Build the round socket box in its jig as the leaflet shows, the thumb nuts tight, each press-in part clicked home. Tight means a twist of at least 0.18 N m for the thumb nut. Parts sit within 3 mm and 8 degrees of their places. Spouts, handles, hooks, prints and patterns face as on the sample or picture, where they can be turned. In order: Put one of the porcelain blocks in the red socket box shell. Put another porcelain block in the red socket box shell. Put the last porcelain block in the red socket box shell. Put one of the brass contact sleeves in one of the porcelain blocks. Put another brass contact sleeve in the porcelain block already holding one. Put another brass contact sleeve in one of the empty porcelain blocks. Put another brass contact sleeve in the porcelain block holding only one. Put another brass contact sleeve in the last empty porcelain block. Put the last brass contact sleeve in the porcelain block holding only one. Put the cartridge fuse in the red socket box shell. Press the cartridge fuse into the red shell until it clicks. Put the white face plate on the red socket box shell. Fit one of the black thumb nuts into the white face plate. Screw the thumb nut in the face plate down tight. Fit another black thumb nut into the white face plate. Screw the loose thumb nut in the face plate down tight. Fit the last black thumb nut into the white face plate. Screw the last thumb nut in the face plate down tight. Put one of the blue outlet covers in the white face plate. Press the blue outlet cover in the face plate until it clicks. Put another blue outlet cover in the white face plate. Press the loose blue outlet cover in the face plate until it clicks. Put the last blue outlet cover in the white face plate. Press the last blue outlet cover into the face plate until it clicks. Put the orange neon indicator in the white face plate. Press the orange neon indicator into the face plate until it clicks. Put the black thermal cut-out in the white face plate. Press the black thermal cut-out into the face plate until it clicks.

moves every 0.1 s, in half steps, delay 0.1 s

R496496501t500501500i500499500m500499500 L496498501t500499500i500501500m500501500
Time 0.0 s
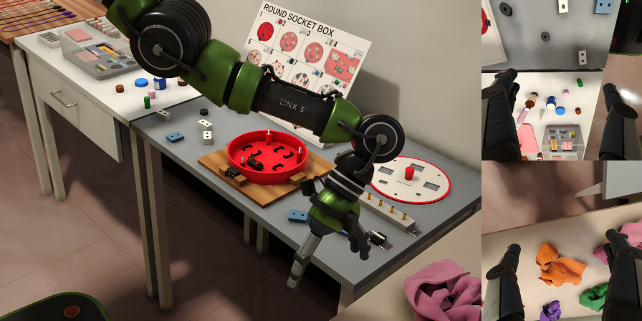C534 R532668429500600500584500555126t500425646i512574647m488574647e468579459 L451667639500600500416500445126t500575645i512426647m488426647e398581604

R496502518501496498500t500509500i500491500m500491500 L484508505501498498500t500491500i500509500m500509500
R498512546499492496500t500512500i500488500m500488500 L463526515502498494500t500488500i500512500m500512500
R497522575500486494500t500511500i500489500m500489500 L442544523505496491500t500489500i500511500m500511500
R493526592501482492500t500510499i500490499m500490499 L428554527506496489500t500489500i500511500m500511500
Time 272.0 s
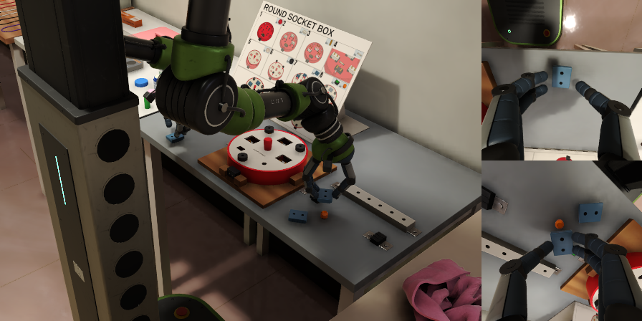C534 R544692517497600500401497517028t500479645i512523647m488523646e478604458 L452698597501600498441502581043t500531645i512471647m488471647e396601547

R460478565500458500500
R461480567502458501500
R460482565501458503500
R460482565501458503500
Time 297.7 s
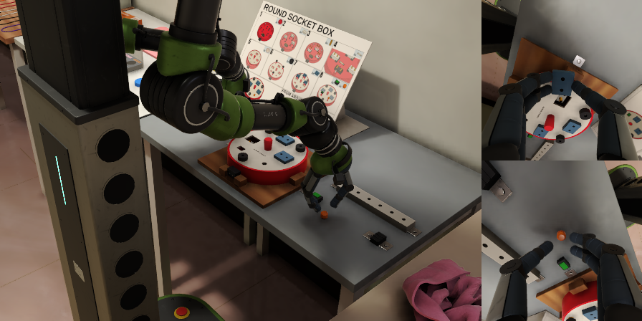C534 R544698512497600500401497483025t500478646i512520646m488520646e472603456 L494686580498600497550504587028t500524645i512478647m488478647e403605563

L553494479499544497500
L543500483498544499500
L534506486500540500500
L520508490500528500500
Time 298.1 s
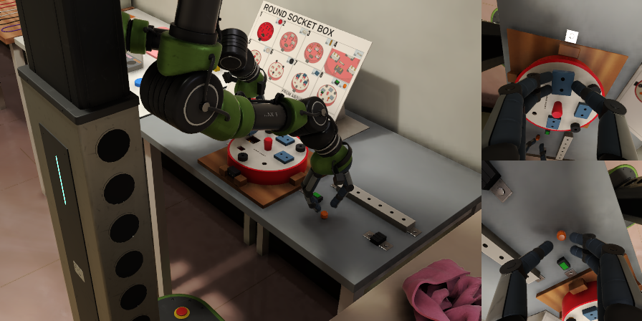C534 R544698512497600500401497483025t500478646i512520646m488520646e472603456 L503685576497600497572504570028t500524645i512478647m488478647e408606563

L508510494
L501506498
hold
hold
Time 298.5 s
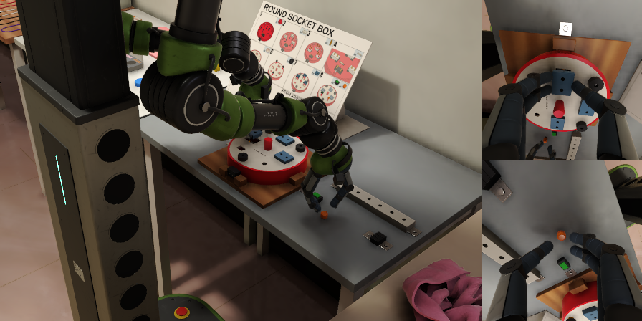C534 R544698512497600500401497483025t500478646i512520646m488520646e472603456 L505687575497600498578504563028t500524645i512478647m488478647e410607563

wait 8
L498498499
hold
hold
hold
L499506497498500499500t500491498i500509497m500509497
L499514497496502499500
L501516498
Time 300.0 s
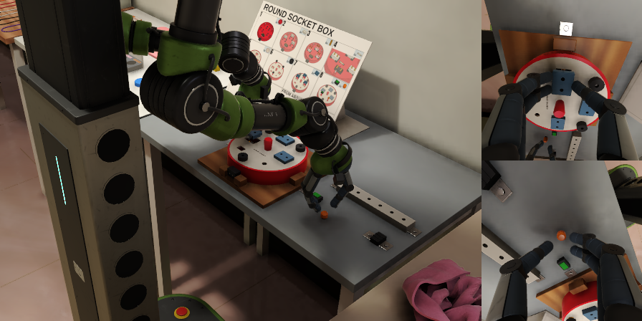C534 R544698512497600500401497483025t500478646i512520646m488520646e472603456 L505687575497600497578504563028t500524645i512479647m488479647e410607563

L500512500
L500510500
L498508499
L498506499
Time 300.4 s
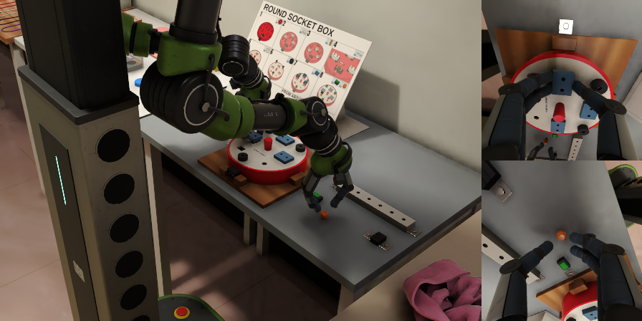C534 R544698512497600500401497483025t500478646i512520646m488520646e472603456 L505690575497600496578505562028t500524645i512479646m488479646e411607563

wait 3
Lt500495499i500504499m500504499
Lt500499500i500501500m500501500
Lt500502500i500498500m500498500
Lt500503500i500497500m500497500
hold
hold
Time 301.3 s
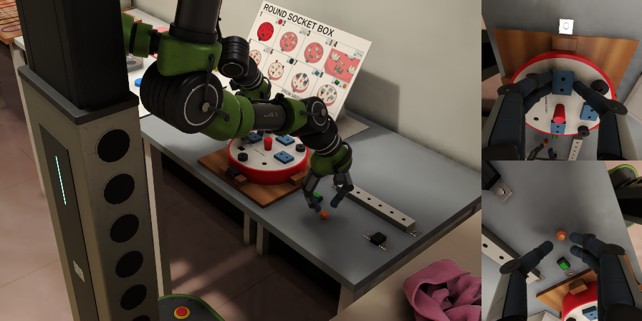C534 R544698512497600500401497483025t500478646i512520646m488520646e472603456 L505690575497600496578505562032t500526645i512477647m488477647e411607563

hold
Lt500502500
L498496499
L498486499
L498478499t500499500i500498500m500498500
L500476500
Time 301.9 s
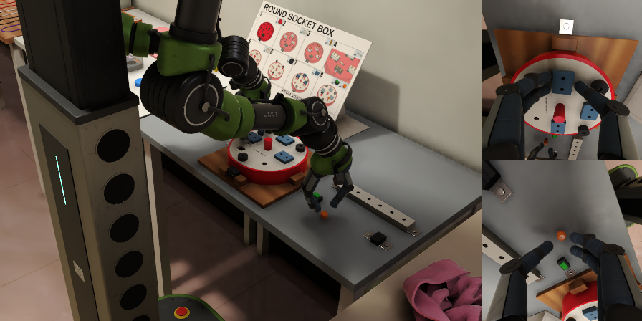C534 R544698512497600500401497483025t500478646i512520646m488520646e472603456 L505690575497600496578505562036t500529645i512476647m488476647e411607563

L497480497499500502500t500495500i500504500m500504500
L489488490496500507500
L482492486494500511500t500495500i500504500
L480496485494500513500t500497499i500502499m500502499
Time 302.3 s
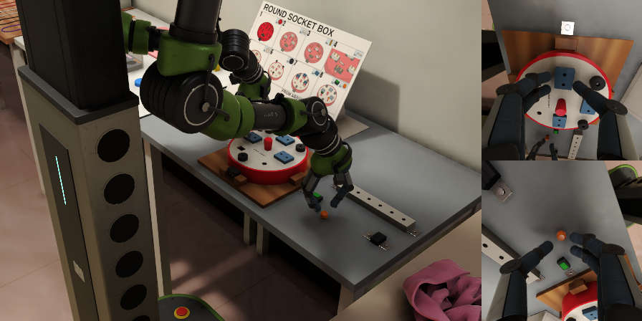C534 R544698512497600500401497483025t500478646i512520646m488520646e472603456 L504686574496600495578506562030t500525645i512477647m488477647e410606563

L483500488494500511500t500498500i500501500m500501500
L490506492
L495510496
L498512499
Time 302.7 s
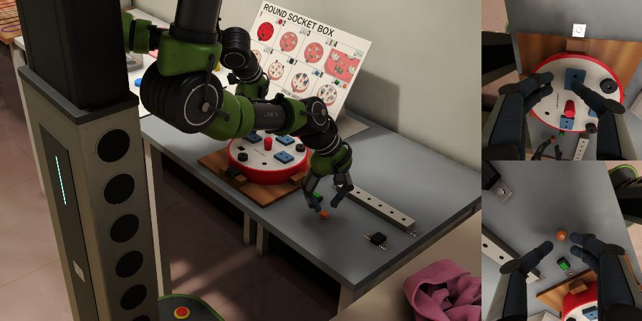C534 R544698512497600500401497483025t500478646i512520646m488520646e472603456 L501686572489599492577513562026t500522645i512479646m488479646e410607563

L500512500
L502512501
L500514500
L498518499t500503501
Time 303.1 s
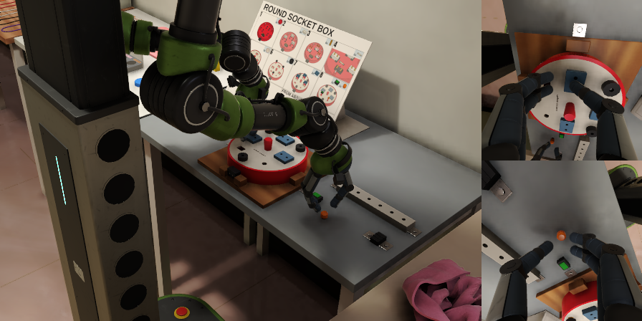C534 R544698512497600500401497483025t500478646i512520646m488520646e472603456 L501688572489599492577513562023t500520644i512479647m488479647e411607563

L498520499t500504502
L496522499t500505502
L496524499t500507503
Lt500509504
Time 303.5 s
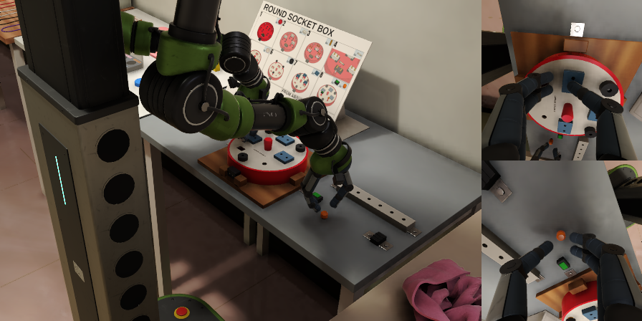C534 R544698511497600500401497483025t500478646i512520646m488520646e472603456 L502689573490599493578512562020t500517643i512479647m488479647e411607563

L493522496t500511505
Lt500513506
Lt500514506
Lt500516506
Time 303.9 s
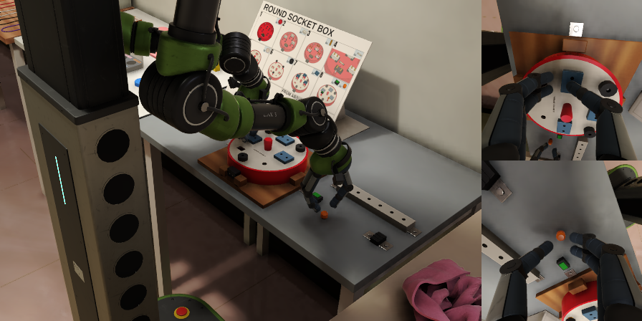C534 R544698511497600500401497483025t500478646i512520646m488520646e472603456 L502689573491599493578511562019t500516643i512479647m488479647e411607563

R502504501 L493518496t500517506
R502514501 L493510496t500518506
R502522501 L493502496t500519506
R500524500 L495496496t500518505
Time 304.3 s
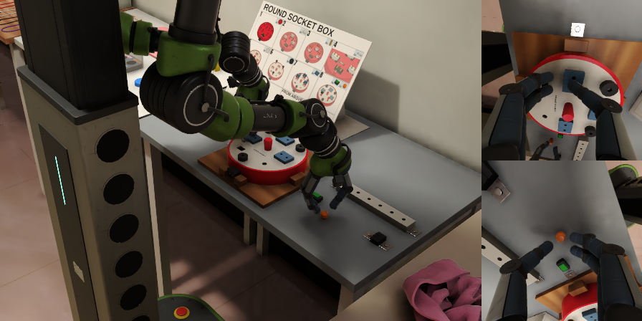C534 R544699511497600500401497483025t500478646i512520646m488520646e472603457 L502688572491599493578512562022t500519645i512479647m488479647e411607563

R499522502498502499500t500506499i500496500m500496500 L496488499t500517504
R499514502 L500478500t500515502
R501508503t500506499i500496500m500496500 L498472518497496501500
Rt500505500i500496500m500496500 L495472549497490501500t500492497
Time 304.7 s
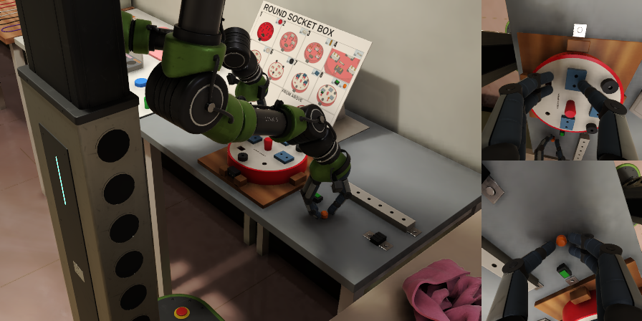C534 R544703512497600499401497484017t500483645i512517646m488517646e474604458 L501685572489599492577513562039t500535649i512479647m488479647e410607563

Ri500496500m500496500 L491480579497484503500t500487497
R497500497t500504500i500496500m500496500 L489492599497482503500t500488497
Rt500499500i500501500m500496500 L488502610499482504500t500493498
Rm500496500 L488510614499482502500
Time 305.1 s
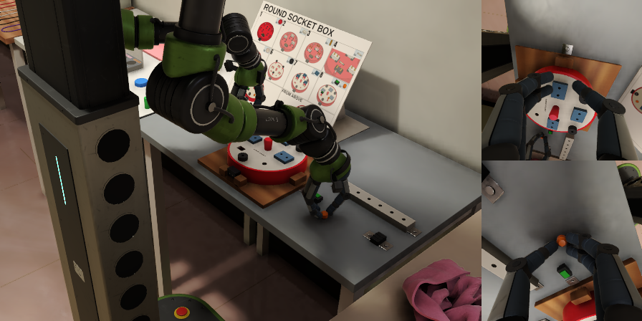C534 R544703511497600499401497484011t500486646i512515647m488513646e474604458 L500682586489599488571516569028t500524646i512479647m488479647e411607561

Rm500496500 L488514614499482502500
Rm500495500 L488516614499482502500
Rm500495500 L487520611499482504500
Rm500495500 L488524610499482504500
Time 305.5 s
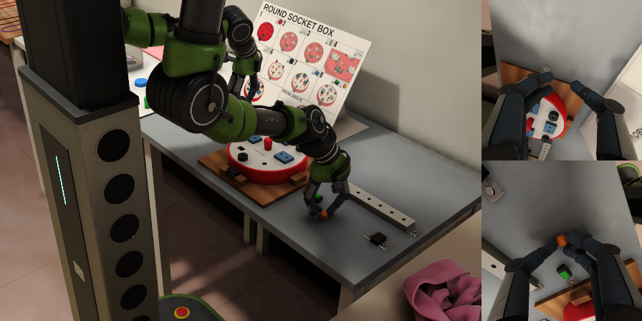C534 R544703511497600499401497484010t500485645i512516646m488507647e474603458 L498685610489598485561519577026t500522645i512479647m488479647e421608561

Rt500503499i500498499m500499499 L489526597499482502500
Rt500503500i500497500m500498500 L492528577499482502500
Rt500504500i500496500 L492524550499486502500
Rt500501500i500499500 L496514526
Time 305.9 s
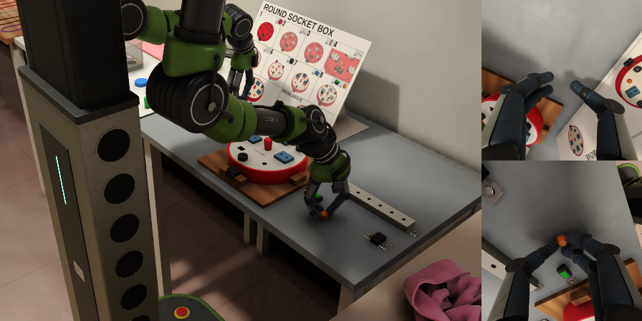C534 R544703512497600499401497484007t500486645i512515646m488505646e474603458 L497690624489598482553521582026t500522645i512479647m488479647e428608566

Rt500503498i500497498m500498498 L498504508500496500500
Rt500506496i500495497m500496497 L498500499
Rt500507497i500494498m500496498
Ri500493498m500497499
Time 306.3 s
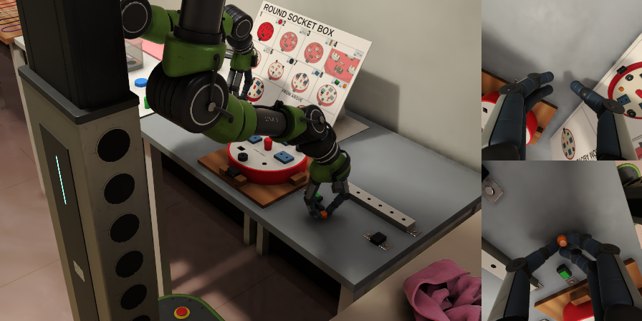C534 R544703511497600499401497484003t500488644i512515646m488502644e474603458 L496691626489598482551521584026t500522645i512479647m488479647e431608568

Rt500504499
R500498500
R500494500
R497486503500496500500m500499500
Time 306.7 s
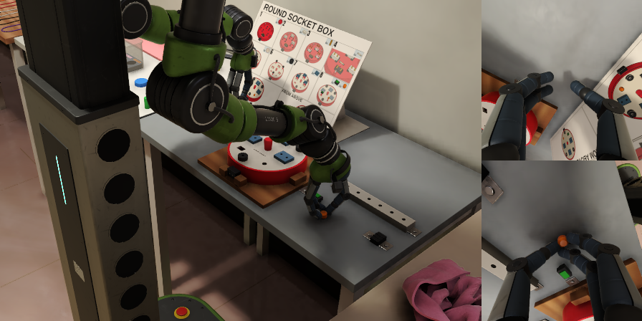C534 R544703512497600499401497484002t500489644i512515646m488500644e474603458 L496691626489598482551521584026t500522645i512479647m488479647e431608568

R483472513500484500500
R467458531499472502500
R450452549497462503500
R439452564497460503500
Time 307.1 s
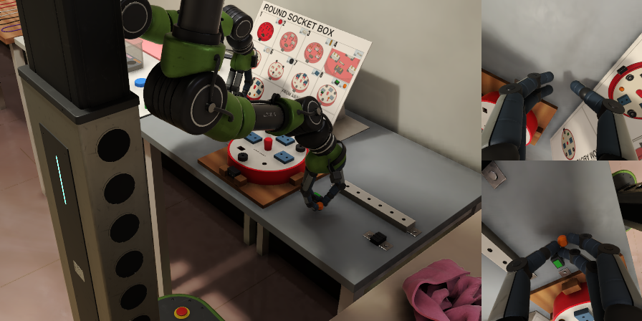C534 R541698515497600498404497473002t500489644i512515646m488500644e474603455 L496691626489598482551521584026t500522645i512479647m488479647e431608568

R430456572497458503500
R427458575497458503500
R427462577496458505500
R427464577496460505500i500492497m500499499
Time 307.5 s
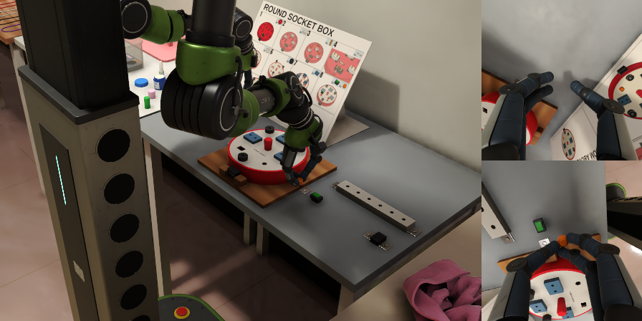C534 R529690528497600494414495449002t500489644i512515646m488500644e481602449 L496691626489598482551521584026t500522645i512479647m488479647e431608568

R424468578497460503500
R427472577497458503500
R434486567497458503500
R446496556497462503500
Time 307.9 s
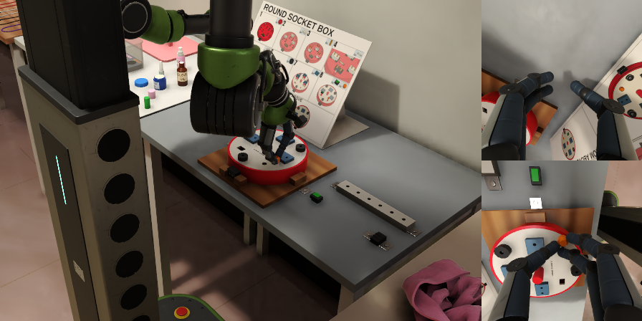C534 R516684542497600491430492429002t500489644i512515646m488500644e490604452 L496691626489598482551521584026t500522645i512479647m488479647e431608568

R466504533497474501500
R483506513
hold
hold
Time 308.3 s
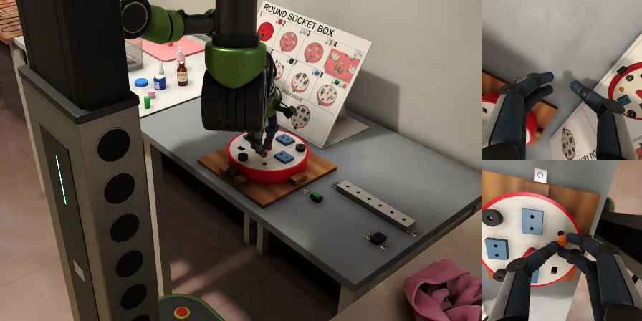C534 R510685548498599489442490419002t500489644i512515646m488500644e493606457 L496691626489598482551521584026t500522645i512479647m488479647e430608568

R501500498
hold
hold
hold
hold
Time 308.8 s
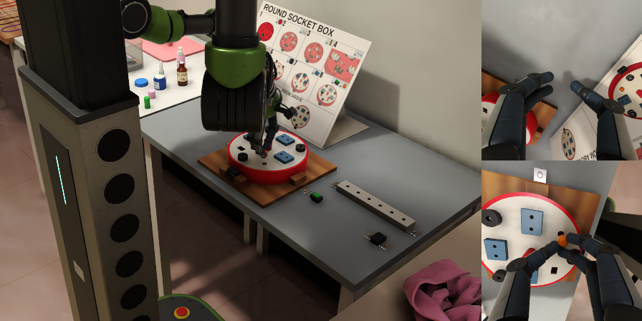C534 R511685548498599489442490419002t500489644i512515646m488500644e493606457 L496691626489598482551521584026t500522645i512479647m488479647e430608568

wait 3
R498506499499500502500
R498514499
R498518499
R499520497
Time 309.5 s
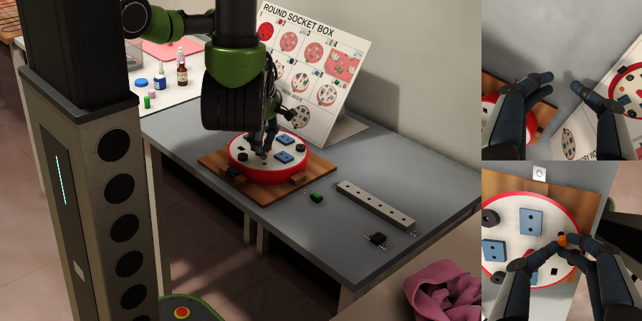C534 R510687548497599489442489419002t500489644i512515646m488500644e493606458 L496691626489598482551521584026t500522645i512479647m488479647e430608568

R499516497
R500512500
R500510500
R499508497t500503499i500493498
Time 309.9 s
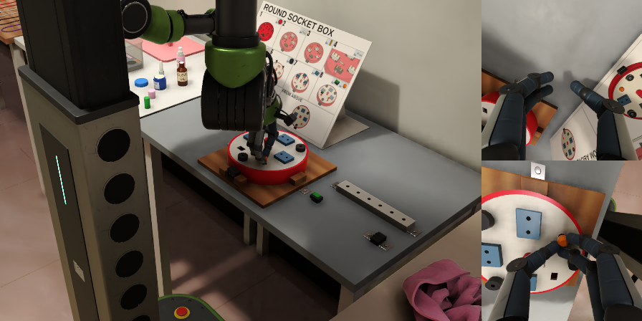C534 R510690548497599489442489419002t500489644i512515646m488500644e493606458 L496691626489598482551521584026t500522645i512479647m488479647e430608568

R499506497t500501500i500498499
R498502499t500499500i500501500m500501500
Rt500498500i500502500m500503500
Rt500496500i500503500m500504500
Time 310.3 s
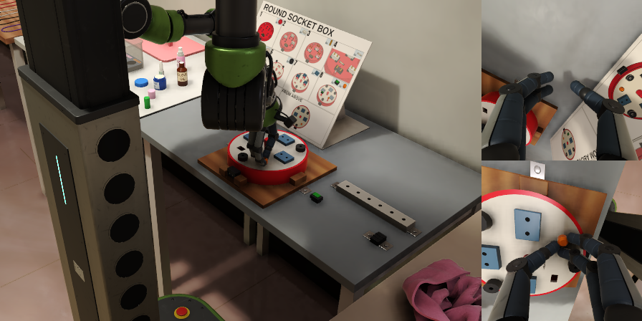C534 R510691548497599489442489419003t500488644i512517646m488500644e493606459 L496691626489598482551521584026t500522645i512479647m488479647e430608568

Rt500495500i500504500m500505500
Rt500493501i500504500m500513502
Rt500492501i500501500m500514502
R501498498t500492501i500498500m500511502
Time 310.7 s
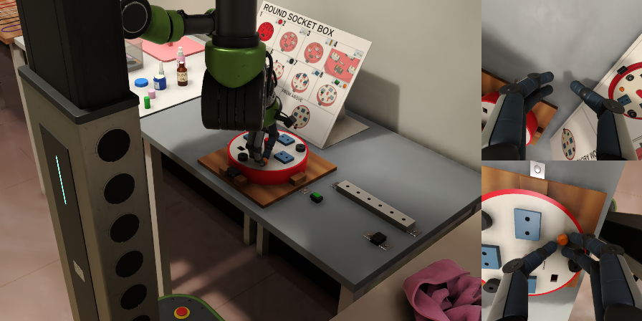C534 R510691548497599489442489419014t500483644i512520646m488509645e493606459 L496691626489598482551521584026t500522645i512479647m488479647e430608568

R499490497t500493501m500507501
R499480497t500495502m500503501
R498472499t500500501m500502501
R499472496t500504500
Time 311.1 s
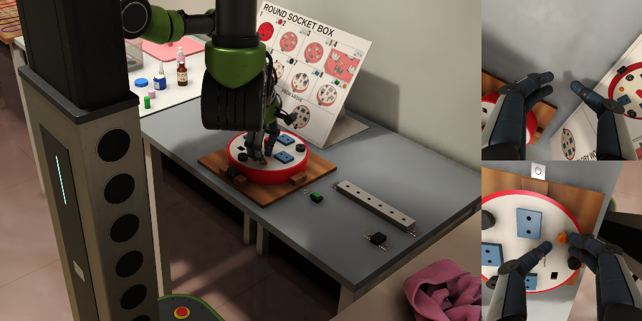C534 R510688548497599489442489419025t500476646i512518646m488517646e493606458 L496691626489598482551521584026t500522645i512479647m488479647e431608568

R497480489499500502500
R494490479500500506500
R492494472499500508500
R494498473499500508500
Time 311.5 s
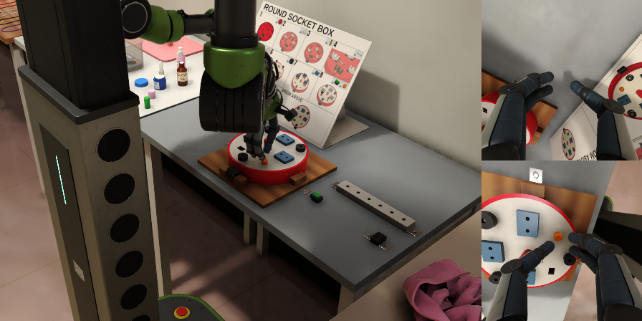C534 R510685546495599489442488419021t500480645i512518646m488518647e492605456 L496691626489598482551521584026t500522645i512479647m488479647e430608568

R496502480
R497508491
R497512497
R498512499
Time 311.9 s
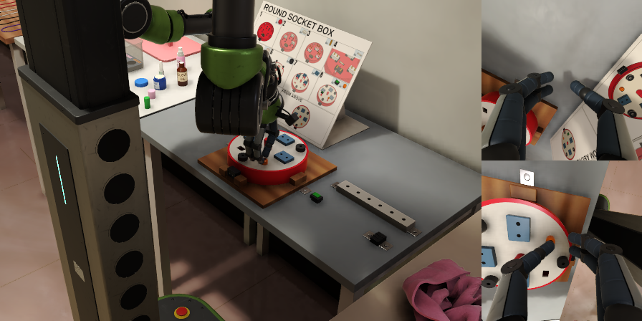C534 R509686543492599488442486419021t500480645i512518646m488518647e491605453 L496691626489598482551521584026t500522645i512479647m488479647e431608568

R500512500
R500514500
R499516497
R497518497
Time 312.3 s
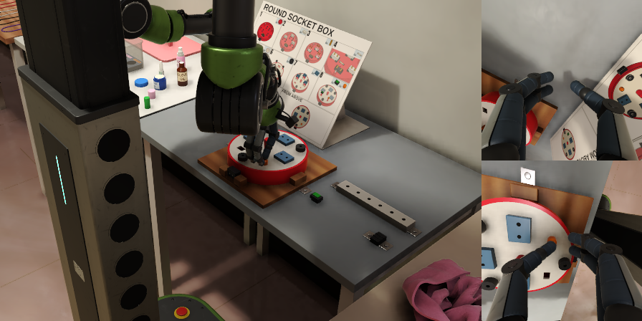C534 R510687544492599489442487419018t500483644i512518646m488518647e491605454 L496691626489598482551521584026t500522645i512479647m488479647e431608568

R497522495t500496502
R496524494t500495503
Rt500493504
Rt500490505
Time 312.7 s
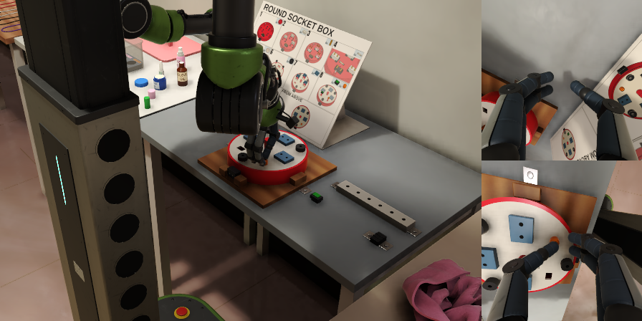C534 R510688544493599490442488419014t500487642i512518646m488518647e491605454 L496691626489598482551521584026t500522645i512479647m488479647e431608568

Rt500488506
R493522489497500503500t500487506
Rt500486506
Rt500484506
R495522490t500483506
R493514489t500482507
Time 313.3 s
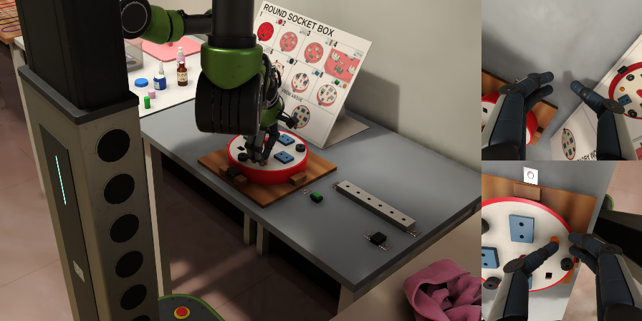C534 R510688544493599491442488419015t500487643i512518646m488518647e491605454 L496691626489598482551521584026t500522645i512479647m488479647e431608568

R493506489t500481507
R494498492t500481506
R496494494t500482505
R499484497t500484503
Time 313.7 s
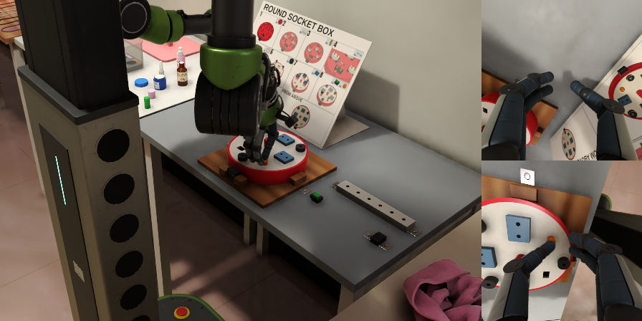C534 R509686543492599490442487419021t500480647i512518646m488518647e491605453 L496691626489598482551521584026t500522645i512479647m488479647e430608568

R505476497
R533478483503508499500t500507497
R562490465505516497500t500509496i500504500m500503500
R587510451506520494500t500509496m500504500
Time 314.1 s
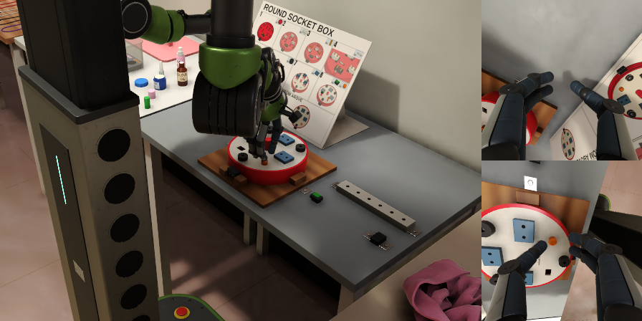C534 R513683542492599490440487421030t500471648i512518646m488518647e490604452 L496691626489598482551521584026t500522645i512479647m488479647e430608568

R599526448506520494500
R604542445507520492500
R601550449507522492500
R586554456507522492500
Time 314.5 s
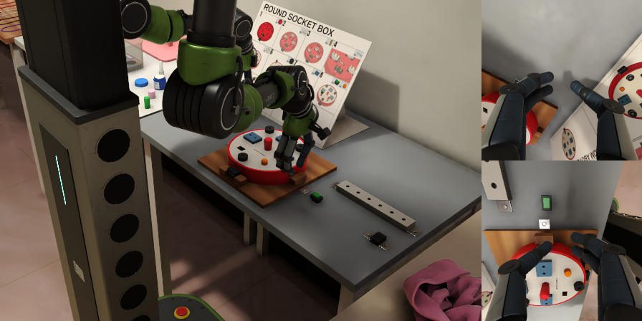C534 R530688532494600495430492429028t500477645i512522646m488522647e481603452 L496691626489598482551521584026t500522645i512479647m488479647e430608568

R566552465504520493500
R539540477502514494500
R518522491
R503510497
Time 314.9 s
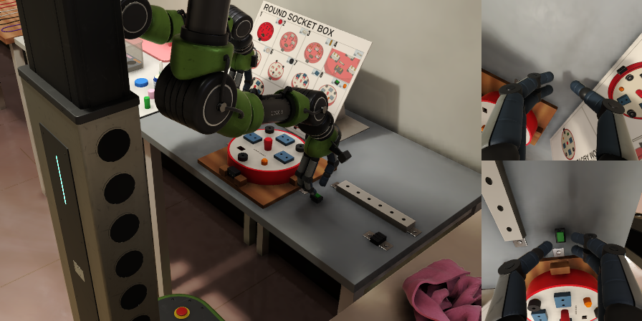C534 R541697527497600498423496437028t500477645i512522646m488522647e477604458 L496691626489598482551521584026t500522645i512479647m488479647e430608568

R499502497501500498500
R499500497
hold
hold
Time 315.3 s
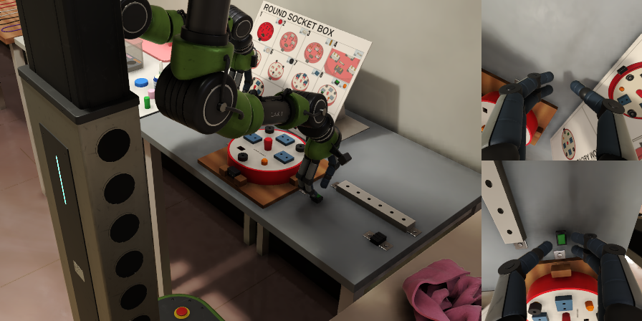C534 R542697527498600498422497437028t500477645i512522646m488522647e478604458 L496691626489598482551521584026t500522645i512479647m488479647e430608568

hold
R498500499
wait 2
R499508497
R499518496500502500500
R499524496
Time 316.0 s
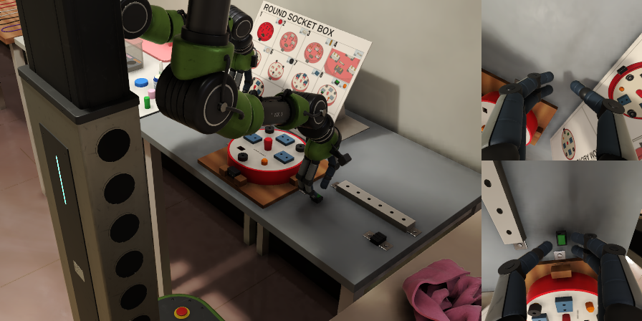C534 R542698527498600498422497437028t500477645i512522646m488522647e478604458 L496691626489598482551521584026t500522645i512479647m488479647e431608568

R499524497t500504500i500496500m500495500
R498518499i500495500
R500512500t500504500m500495500
Rt500504500i500495500m500495500
